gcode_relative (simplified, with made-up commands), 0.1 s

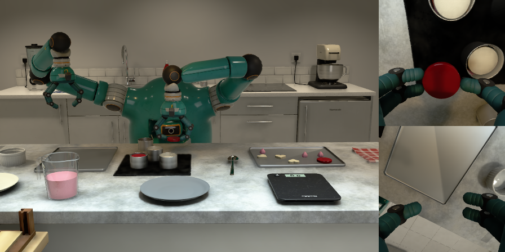R 398 -363 190, 0 0 -100, 57 -82 0, 55, tips 0 -36 135, 12 36 135, -12 36 135. L 460 42 72, 0 0 -100, -7 -100 0, 45, tips 0 32 130, 12 -30 130, -12 -31 130. Base. Camera 2003 127 448, -98 -2 -21, -2 100 -1

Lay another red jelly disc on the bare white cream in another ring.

T2 G91 G1 X3.0 Y-17.6 Z-3.2 A0.0 B0.0 C0.0 S43.5
